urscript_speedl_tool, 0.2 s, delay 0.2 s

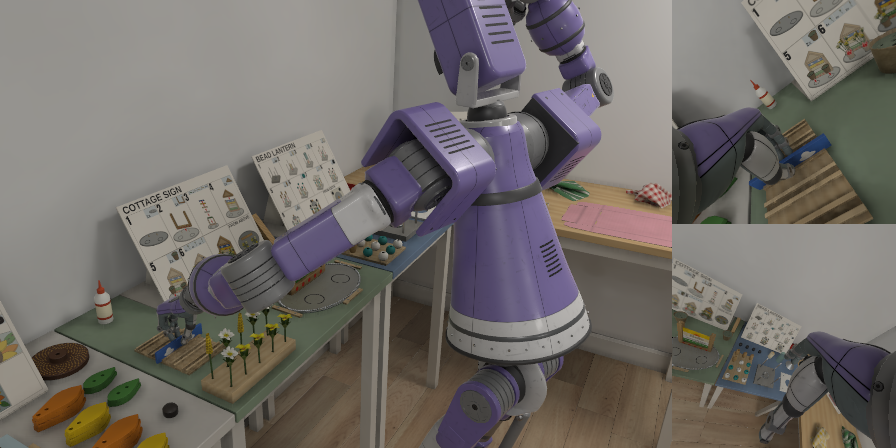R 369 210 1530, 0 100 0, -68 0 73, 96, tips 15 -12 123, 21 106 124, 4 106 125, -13 107 122. L -358 763 1143, -10 99 6, 85 12 -52, 13, tips 15 -33 124, 23 -61 126, 6 -61 125, -10 -40 66. Base. Camera 799, 0 39 92, 100 0 0

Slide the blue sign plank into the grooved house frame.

speedl(in_tool([0.000, 0.000, 0.000, 0.00, 0.00, 0.00]), a=5) # right
rq_move(0) # right
set_thumb([0.000, 0.000, 0.000]) # right
set_index([0.000, 0.000, 0.000]) # right
set_middle([0.000, 0.000, 0.000]) # right
set_ring([0.000, 0.000, 0.000]) # right
speedl(in_tool([0.000, 0.000, 0.000, 0.00, 0.00, 0.00]), a=5) # left
rq_move(255) # left
set_thumb([0.000, -0.015, 0.000]) # left
set_index([-0.005, 0.017, -0.003]) # left
set_middle([-0.005, 0.018, 0.000]) # left
set_ring([0.000, 0.000, 0.000]) # left
set_base([0.000, 0.000, 0.00])
